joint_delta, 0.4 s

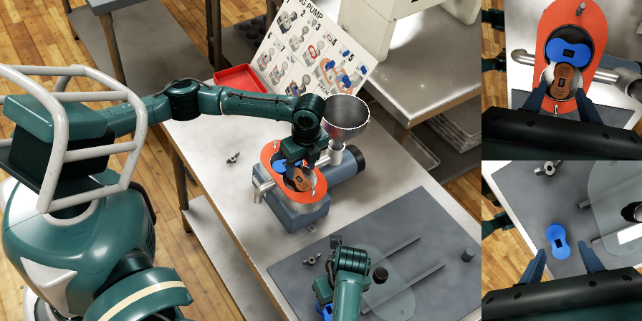R joints 81 62 -91 106 -97 79 -32, 445 -290 85, 4 4 -100, 97 -24 3, 58. L joints 83 3 -72 58 75 -101 -41, 555 4 171, 0 0 -100, 100 -6 0, 52. Torso joints 384. Base. Camera 23 -556 1172, 33 52 -79, 85 -53 0

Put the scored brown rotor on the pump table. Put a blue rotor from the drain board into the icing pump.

R501490493500498524481500 B500500500
